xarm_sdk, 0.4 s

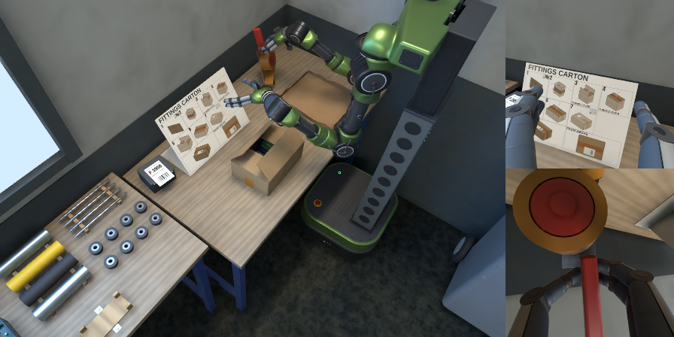R 696 -45 211, 65 39 -65, -46 89 7, 16, tips 0 -18 144, 12 16 146, -12 14 146. L 544 363 310, 95 16 -26, 16 -99 0, 126, tips 0 75 146, 12 -75 147, -12 -74 147. Base. Camera -170 1249 1368, 34 -47 -82, -81 -59 1
right.set_servo_cartesian([695.9, -45.1, 211.0, 174.1, 49.2, -157.1])
right.set_gripper_position(107)
right.move_thumb(0.0, -18.2, 143.9)
right.move_index(11.5, 15.8, 145.7)
right.move_middle(-11.5, 13.8, 145.7)
left.set_servo_cartesian([544.2, 363.2, 310.0, 179.8, -74.6, 9.6])
left.set_gripper_position(850)
left.move_thumb(0.0, 74.6, 145.9)
left.move_index(11.5, -74.6, 146.8)
left.move_middle(-11.5, -73.8, 146.7)
base.move(0.0, 0.0, 0.0)

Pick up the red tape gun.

right.set_servo_cartesian([681.2, -51.8, 226.8, 177.3, 64.8, -172.8])
right.set_gripper_position(8)
right.move_thumb(0.0, 7.4, 130.6)
right.move_index(11.5, -4.6, 136.6)
right.move_middle(-11.5, -7.7, 136.2)
left.set_servo_cartesian([544.0, 363.2, 310.0, 179.7, -74.7, 9.7])
left.move_thumb(0.0, 74.0, 145.8)
left.move_index(11.5, -74.5, 146.8)
left.move_middle(-11.5, -73.6, 146.5)
base.move(0.1, 0.0, 0.0)
